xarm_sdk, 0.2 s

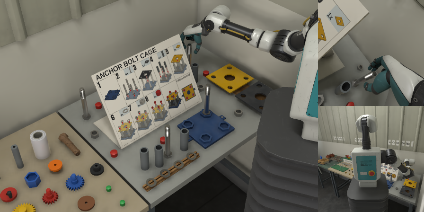R 527 -546 131, 9 -2 -100, 99 -13 9, 40, tips 15 19 125, 24 74 126, 6 75 126, -10 40 66, -21 39 60. Base. Camera 91 1035 1237, 26 -71 -66, -94 -33 -2
arm.set_servo_cartesian([527.3, -546.2, 131.2, 175.0, 0.3, 82.3])
arm.set_gripper_position(358)
arm.move_thumb(15.1, 19.1, 124.7)
arm.move_index(23.9, 74.4, 125.6)
arm.move_middle(5.8, 74.6, 125.7)
arm.move_ring(-10.2, 40.4, 66.0)
arm.move_little(-21.2, 39.2, 59.7)
base.move(0.0, 0.0, 0.0)

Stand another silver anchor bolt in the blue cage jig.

arm.set_servo_cartesian([527.4, -546.8, 115.1, 175.0, 0.3, 82.2])
arm.set_gripper_position(356)
arm.move_thumb(15.1, 18.4, 124.4)
arm.move_index(23.6, 74.9, 125.4)
arm.move_middle(6.0, 75.3, 125.4)
arm.move_ring(-10.3, 40.4, 66.1)
arm.move_little(-21.6, 39.4, 59.7)
base.move(0.1, 0.1, 0.0)
